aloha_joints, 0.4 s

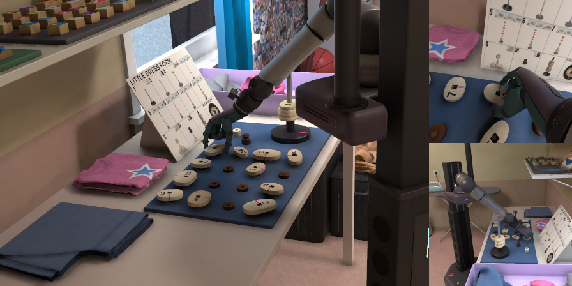R joints 22 87 45 83 -28 4 -18, 577 216 36, -21 35 -91, 86 51 0, 41, tips 15 8 125, 15 85 126, 6 44 74, -10 40 66, -22 39 59. Torso joints 793. Base. Camera -1131 863 783, 87 -33 -37, -38 -92 -7
[0.386, 1.524, 0.778, 1.445, -0.485, 0.062, -0.305, 0.43, 0.015, 0.008, 0.125, 0.015, 0.085, 0.126, 0.006, 0.044, 0.074, -0.010, 0.040, 0.066, -0.022, 0.039, 0.059, 0.793, 0.000, 0.000, 0.000]

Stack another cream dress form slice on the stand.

[0.384, 1.532, 0.777, 1.438, -0.488, 0.060, -0.308, 0.35, 0.015, 0.012, 0.125, 0.015, 0.077, 0.126, 0.006, 0.044, 0.074, -0.010, 0.040, 0.066, -0.021, 0.039, 0.060, 0.793, 0.000, 0.000, 0.000]
